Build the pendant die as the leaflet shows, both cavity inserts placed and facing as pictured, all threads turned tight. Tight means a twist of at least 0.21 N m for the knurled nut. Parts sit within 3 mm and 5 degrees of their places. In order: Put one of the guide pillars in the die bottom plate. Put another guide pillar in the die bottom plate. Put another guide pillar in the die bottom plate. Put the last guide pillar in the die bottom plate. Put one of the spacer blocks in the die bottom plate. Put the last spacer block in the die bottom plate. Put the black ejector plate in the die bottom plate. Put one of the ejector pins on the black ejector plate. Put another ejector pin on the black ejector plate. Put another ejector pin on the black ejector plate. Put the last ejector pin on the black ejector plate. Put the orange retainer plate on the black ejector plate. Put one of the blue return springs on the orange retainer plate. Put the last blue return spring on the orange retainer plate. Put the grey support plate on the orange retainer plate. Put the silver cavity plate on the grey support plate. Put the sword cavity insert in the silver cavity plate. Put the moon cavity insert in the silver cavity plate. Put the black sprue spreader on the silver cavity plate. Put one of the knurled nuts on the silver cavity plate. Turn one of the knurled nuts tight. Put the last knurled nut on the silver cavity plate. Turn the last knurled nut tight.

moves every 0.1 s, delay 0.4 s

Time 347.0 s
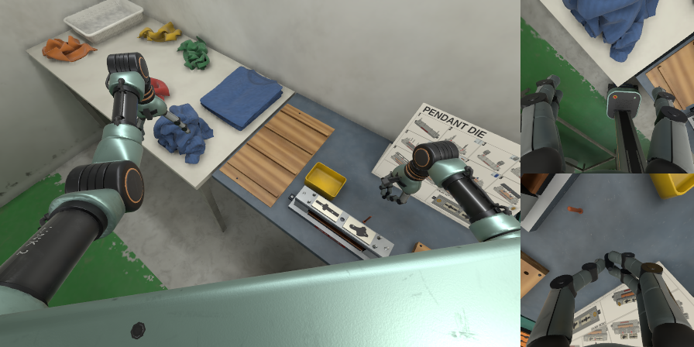C560 R609675331500600501469499595003t500489645i512510647m488509647e618602252 L422646374500600500599500514126t500575645i512426647m488426647e433592295

R479492489500463500500
R479491488500463501500
R479491489500463501500
R478491488499462500500
R477492488499463500500
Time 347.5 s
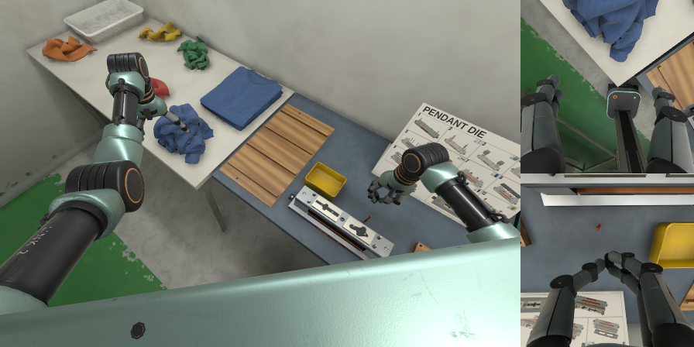C560 R598671326499600501415498553003t500489645i512510647m488509647e618603248 L422646374500600500599500514126t500575645i512426647m488426647e433592295

R476491488500463500500
R475491487500462500500
R472491485500463500500
R470491484499464500500
R473499485499470500500
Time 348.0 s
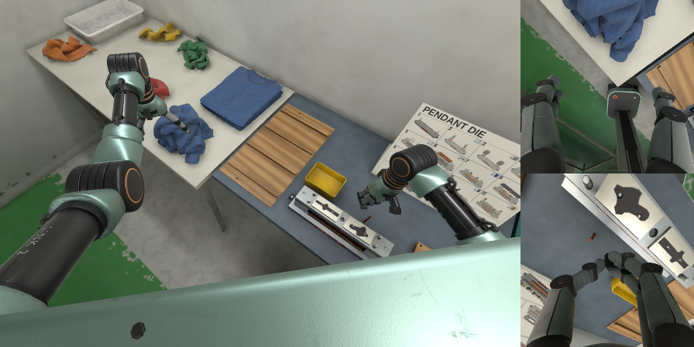C560 R586667320498600499401498486003t500489645i512510647m488509647e614607245 L422646374500600500599500514126t500575645i512426647m488426647e433592295

R479512490500480500500
R487516493500489500500
R496509497500496500500
R500503499
R501501499
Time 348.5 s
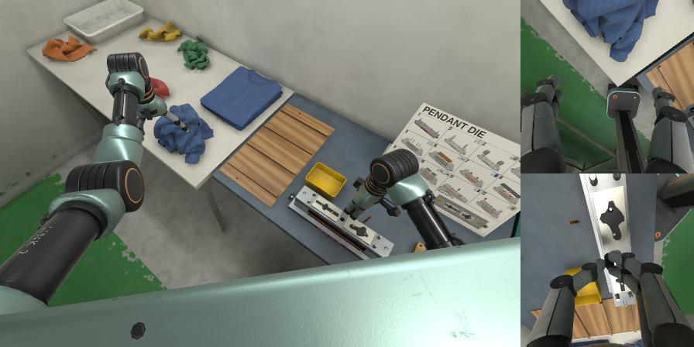C560 R572664313499600498430498428003t500489645i512510647m488509647e601617240 L422646374500600500599500514126t500575645i512426647m488426647e433592295

R500500499
hold
hold
R500500499
R500501499499500501500
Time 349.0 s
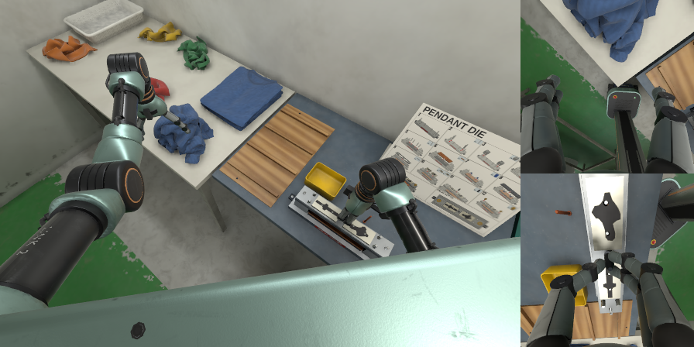C560 R569669311499600498438497422003t500489645i512510647m488509647e593620237 L422646374500600500599500514126t500575645i512426647m488426647e433592295

R500502499
R500502500
R499502500
R499501499
R500500499
R500500499
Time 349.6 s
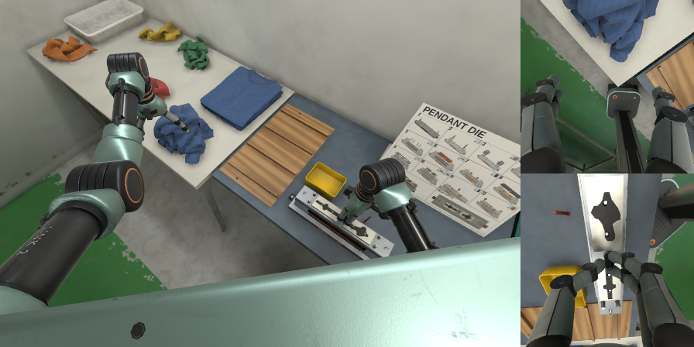C560 R569670311498600496438496422003t500489645i512510647m488509647e594620237 L422646374500600500599500514126t500575645i512426647m488426647e433592295

R500501499
hold
R500500499
R500500499
R500502499
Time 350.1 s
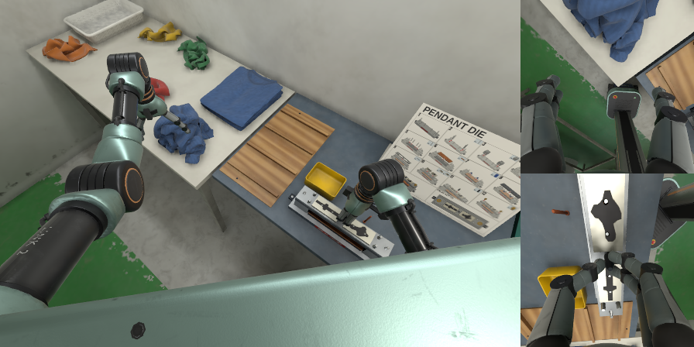C560 R569671311498600497438496422003t500489645i512510647m488509647e593620237 L422646374500600500599500514126t500575645i512426647m488426647e433592295

R500503498
R500503498
hold
R500500499
hold
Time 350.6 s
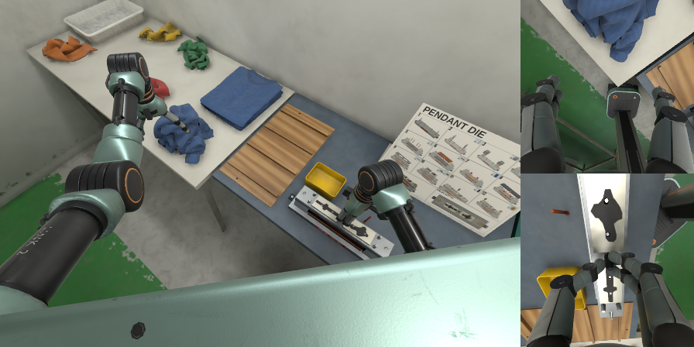C560 R569672311498600497438496422003t500489645i512510647m488509647e592621237 L422646374500600500599500514126t500575645i512426647m488426647e433592295

hold
Rt500503499i500497499m500498499
Rt500501500i500499500m500499500
Rt500499500i500501500m500501500
Rt500497500i500503500m500503500
Rt500496500i500504500m500504500
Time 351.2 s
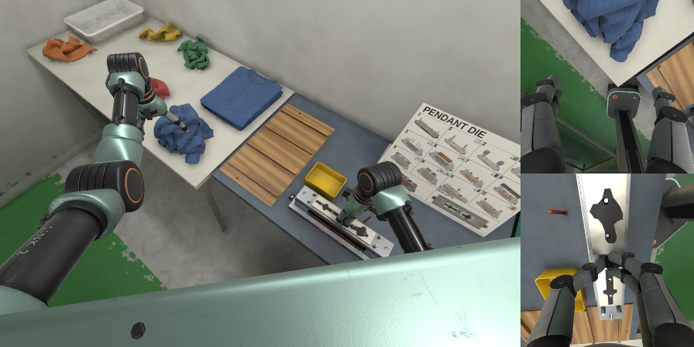C560 R569673311498600497438496422003t500489645i512510647m488509647e592621237 L422646374500600500599500514126t500575645i512426647m488426647e433592295

Rt500494500i500507500m500508500
Rt500493500i500510500m500511500
Ri500508500m500508500
Ri500504500
Rm500501500
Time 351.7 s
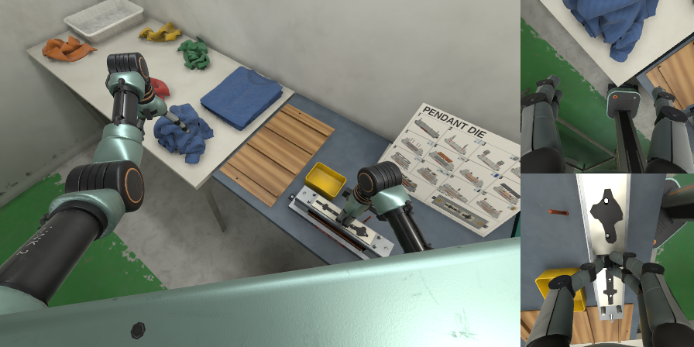C560 R569673311498600497438496422008t500486646i512512647m488511647e592621237 L422646374500600500599500514126t500575645i512426647m488426647e433592295

Rt500499500
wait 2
R500488499t500493500i500506500m500506500
R502477497m500507500
R511476487
R521482478
